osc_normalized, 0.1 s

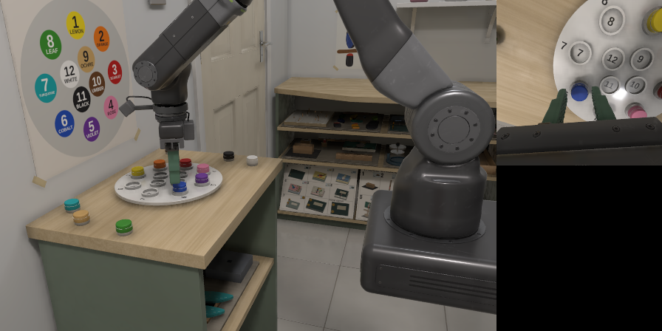R 573 -9 56, 2 1 -100, 47 -89 0, 37. Base. Camera 136 750 383, 32 -89 -34, -94 -33 -3

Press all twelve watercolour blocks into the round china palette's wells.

[0.113, 0.075, 0.012, 0.009, -0.044, -0.082, 0.16, 0.000, 0.000, 0.000]
